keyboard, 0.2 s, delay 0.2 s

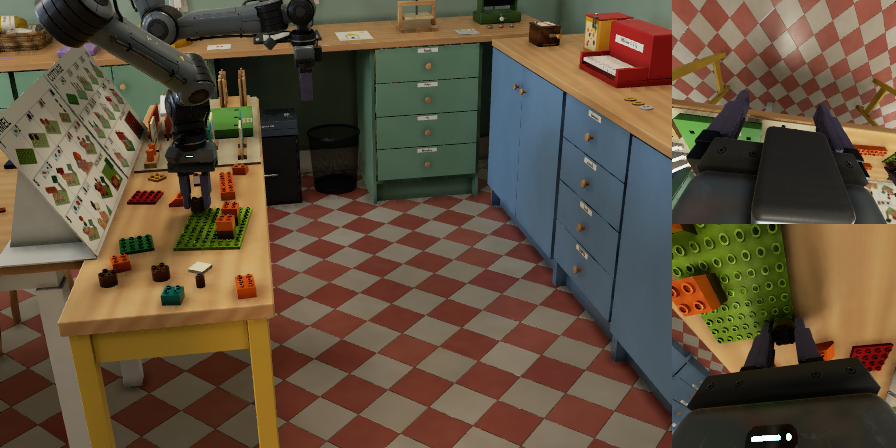R -315 598 1515, 0 100 0, -100 0 2, 30. L -99 495 2015, 0 100 0, 9 0 -100, 94. Base. Camera 1389, -2 40 92, 100 4 0

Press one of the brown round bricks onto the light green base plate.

R> f5 x9
